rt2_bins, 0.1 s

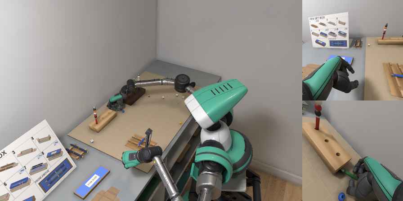R 741 -237 5, -1 10 -99, 99 11 0, 12, tips 17 28 106, 18 66 108, 6 43 74, -10 40 67, -21 39 60. L 468 228 107, 11 -46 -88, -97 -25 1, 12, tips 15 -28 125, 15 -67 126, 6 -44 74, -10 -40 66, -21 -39 60. Base. Camera 158 1044 1092, 21 -78 -58, -97 -26 1

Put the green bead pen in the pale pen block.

0 128 128 128 128 128 128 224 128 128 128 128 128 128 128 128 128 128 128 128 128 128 128 128 128 128 128 128 128 221 128 128 128 128 128 128 128 128 128 128 128 128 128 128 128 128 128 128
